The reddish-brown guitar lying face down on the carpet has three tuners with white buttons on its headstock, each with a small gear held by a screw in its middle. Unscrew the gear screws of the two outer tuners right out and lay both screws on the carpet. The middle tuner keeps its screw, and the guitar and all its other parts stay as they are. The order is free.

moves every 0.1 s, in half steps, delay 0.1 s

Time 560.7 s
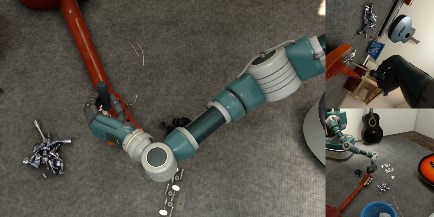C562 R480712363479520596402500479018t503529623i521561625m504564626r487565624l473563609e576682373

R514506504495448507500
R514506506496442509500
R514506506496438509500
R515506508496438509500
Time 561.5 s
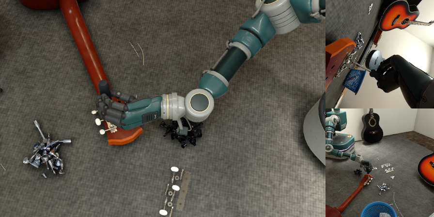C562 R482712364413516546452485414019t503528623i521560625m505563626r487564623l473563609e587678421

R508506511496440509500
R507506510497446508500e495450541
R506506511497448508500e478446527
R503504510497448508500e466442513
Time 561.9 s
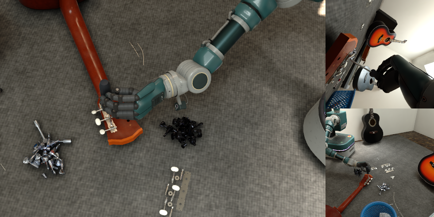C562 R482712364401510508490480403019t504528623i521561625m505563626r487564623l473563609e586668431

R504504512497446508500e462454497
R502504512497442508500
R502504512497438508500
R501504511497444508500
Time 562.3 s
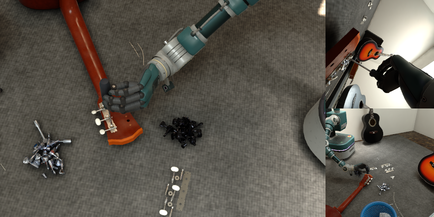C562 R483713365405503469529478407019t504528623i521561625m505563626r487563623l473563609e579662427

R502504508498452505500
R502504504500466504500
R503504501501476502500
hold
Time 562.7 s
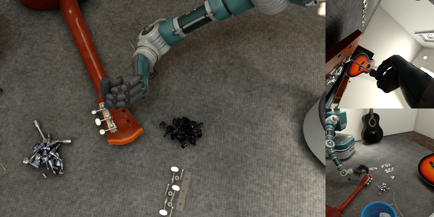C562 R483713366416499446553478418019t504528623i521561625m505563626r487563623l473563609e574667415

hold
hold
R504496498
R504488498503502501500
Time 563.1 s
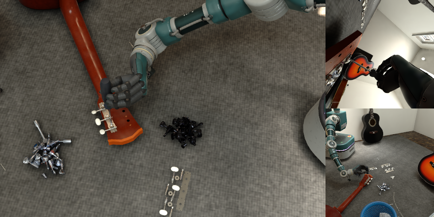C562 R483713366417500444554478419019t504528623i521561625m505563626r487563623l473563609e573667414

R502486499503514501500
R502486495503530496500
R503490492503548492500
R502494490504560491500
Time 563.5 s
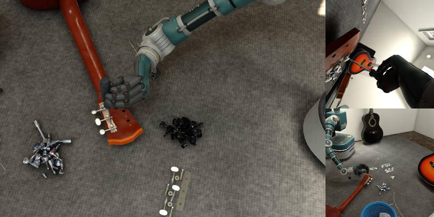C562 R482711365407503462536479409019t505528623i521561625m505563626r487563623l473563609e578661427

R503498489506560490500e535500540
R502498487506554490500e531520520
R501498488504550491500e531540504
R500498491503550492500e533556489
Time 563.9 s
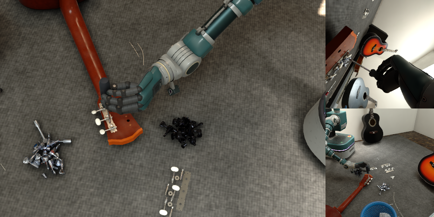C562 R482711364401511501497481402019t505528623i521561625m505563626r487563623l473563609e585665432

R498498492505550493500t504522493r501496499e528560476
R498498492505550493500e514554463
R497498490504550491500
R494498492504558491500
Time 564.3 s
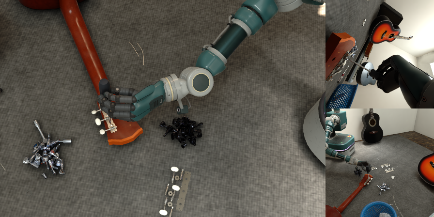C562 R482710364408516536462484409019t504528623i521561625m505563626r488564623l473563609e588675426

R491498491507570487500
R490500489509580486500
R487498489508584485500
R488498490507580487500
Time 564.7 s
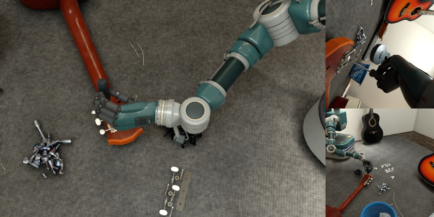C562 R480711364441521578420494441019t504528623i521561625m505563626r488564623l473563609e583686401

R490496494507572487500
R491496496506564490500
R492496497505554493500
R494498497504542495500
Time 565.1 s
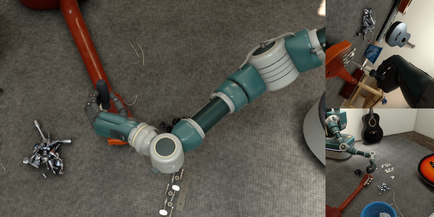C562 R480712364484521597401503483019t504528623i521561625m505563626r488564623l473563609e575680370

R497498499504526498500
R500494500
hold
R501496502500500500500
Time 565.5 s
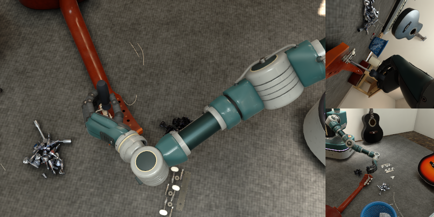C562 R480712364496520598400504495019t504528623i521561625m505563626r488564623l473563609e573674360

hold
hold
R503498501
R504498500
hold
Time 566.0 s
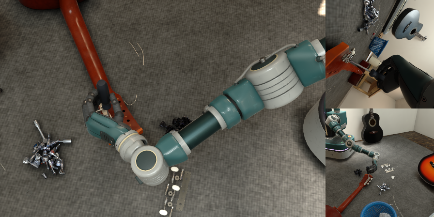C562 R480712364496520598400505495019t504528623i521561625m505563626r488564623l473563609e573674360

R503500501
hold
R502500499
R501500497
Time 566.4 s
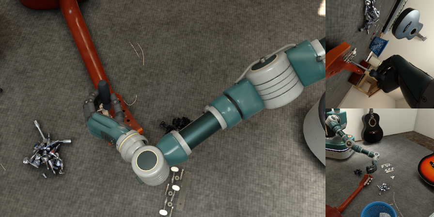C562 R480712364496520598400505495019t504528623i521561625m505563626r488564623l473563609e573674360

R502502499
R502502499501500502500
R502504499
R502504499
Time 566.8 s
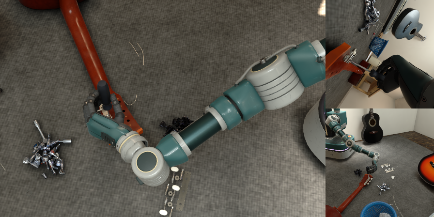C562 R480713364496519598400504495018t503529623i521561625m505563626r488564623l473563609e573674359

hold
hold
R503504501498496501500
R504504500498492501500
R507504501498486501500t507522494i499490497m499493497r500494498
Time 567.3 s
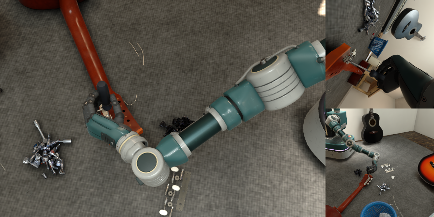C562 R480713364494519598400503493018t503529623i521561625m505563626r488564624l473563609e574676362

R507504501497478504500
R508504503496468505500
R510504502497458506500e529542607
R513504502496448509500
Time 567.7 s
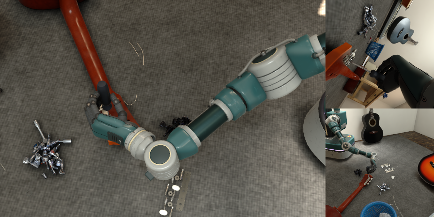C562 R480712364475521595403500475018t503528623i520560625m503563626r487564623l473563609e579685378

R514506504496442509500
R514506506496438509500
R514506506496438509500
R514504509494438510500
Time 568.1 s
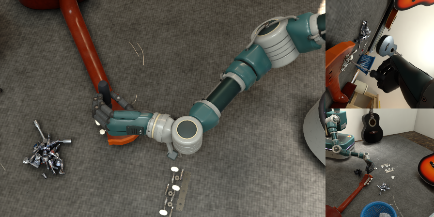C562 R481712364438520576422492438019t503528623i520560625m503563626r487564623l473563609e585686405

R512504510494436510500
R512504510495436512500
R509504509495436512500
R507504510496440509500
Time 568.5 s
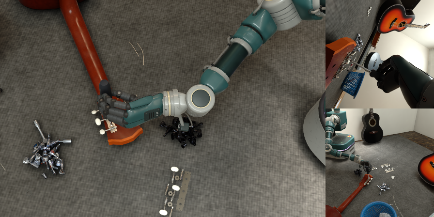C562 R482712364410516541457484411019t503528623i520560625m503563626r487564623l473563609e589677425

R506504511497446508500e493452542
R505504509497448508500e476444528
R505504509497448506500e465440514
R504504512497446506500e461450498
